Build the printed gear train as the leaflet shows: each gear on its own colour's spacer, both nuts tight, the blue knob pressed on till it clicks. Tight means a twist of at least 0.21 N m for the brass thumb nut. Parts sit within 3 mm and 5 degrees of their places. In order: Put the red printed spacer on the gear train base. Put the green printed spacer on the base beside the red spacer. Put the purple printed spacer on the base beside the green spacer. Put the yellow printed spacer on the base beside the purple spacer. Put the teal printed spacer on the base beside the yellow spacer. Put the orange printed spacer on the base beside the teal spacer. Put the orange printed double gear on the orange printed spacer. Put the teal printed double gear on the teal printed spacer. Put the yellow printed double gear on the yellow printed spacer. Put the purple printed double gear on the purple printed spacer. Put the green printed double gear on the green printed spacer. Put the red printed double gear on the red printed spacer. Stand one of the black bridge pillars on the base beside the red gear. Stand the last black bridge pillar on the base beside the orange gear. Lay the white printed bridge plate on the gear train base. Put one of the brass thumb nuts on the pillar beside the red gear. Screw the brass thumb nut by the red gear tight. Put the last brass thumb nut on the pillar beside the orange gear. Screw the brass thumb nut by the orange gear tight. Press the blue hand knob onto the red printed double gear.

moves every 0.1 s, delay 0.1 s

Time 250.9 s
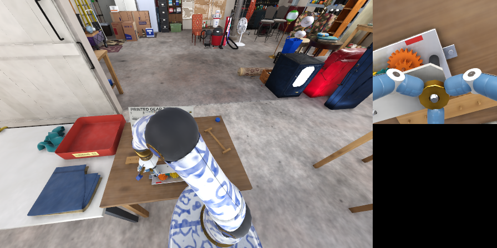C547 R460667323499600498443501582025t500479631i518510632m483510631e499543286

R502501500500559500500e490502484
R502501500500559500500
R502501499500559500500
R502501499500559501500
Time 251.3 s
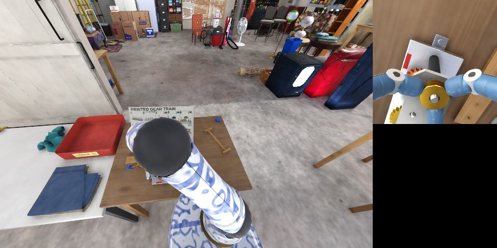C547 R461667323498600499514501599025t500479631i518510632m483510631e496544281

R502501499500559500500
R501501499499559500500
R501501498500558500500e486508480
R501501498500558500500
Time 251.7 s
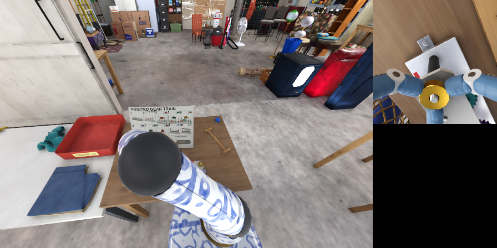C547 R461668322498600501585501553025t500479631i518510632m483510631e492546275

R501501498500559500500
R501501499500548500500
R500501499500525500500
R500501499500508500500
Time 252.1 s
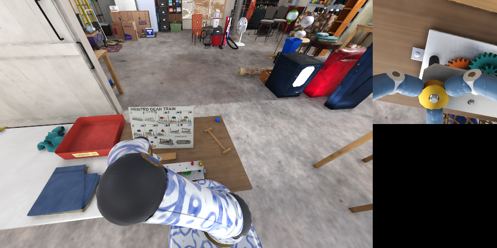C547 R461668322500600502597501476025t500479631i517510632m483510631e487550267

Ri491496495m506496497
hold
Rt500503499i495498498m504498499
Rt500501500i499500500m501500500
R501500499t500499500i501501500m499500500
R501499499t500498500i501501500m499500500
R500499499500489500500t500498500i501501500m498501500
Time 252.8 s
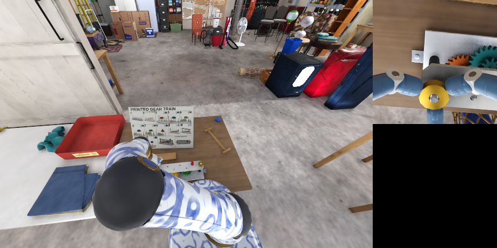C547 R461667322500600502595501470027t500478632i519510632m482510632e486550266

R500500499500467500500t500498500i502501500m498501500
R500500500500450500500t500495500i506504500m494503500
R500499501500443500500i507504500m495503501e512492516
R500499501500442500500i504503500m496503501
